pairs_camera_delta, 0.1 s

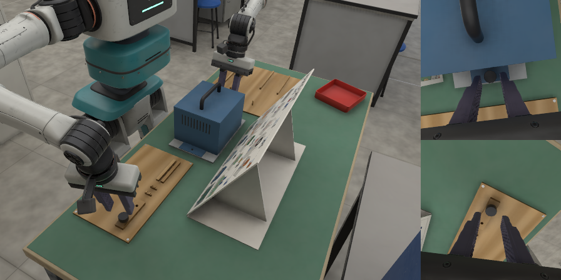R -205 150 754, -2 56 82, -99 -14 8, 38. L 48 -124 1131, -17 87 45, -88 -34 33, 34. Base. Camera 686, 5 -76 -65

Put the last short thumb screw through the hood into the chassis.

R: position x=-2 y=+16 z=+11 rotation rx=-0.1 ry=-0.4 rz=-0.3 | L: position x=+0 y=+0 z=+0 | base forward=+0 left=+0 turn_left=+0.0
